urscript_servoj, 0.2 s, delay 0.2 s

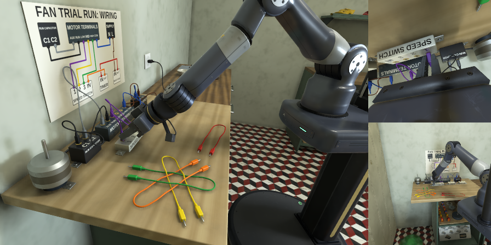R joints -12 69 66 -89 22 110, 755 60 49, 71 -23 -66, 30 95 0, 11. Torso joints 542. Base. Camera 649 649 388, -12 -89 -44, -99 10 6
servoj([-0.2042, 1.2033, 1.1521, -1.5580, 0.3798, 1.9122])
rq_move(230)
set_torso([0.542])
set_base([0.000, 0.000, 0.0000])

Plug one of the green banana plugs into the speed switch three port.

servoj([-0.2076, 1.1815, 1.1782, -1.5661, 0.3796, 1.9197])
rq_move(197)
set_base([0.000, 0.000, -0.0001])
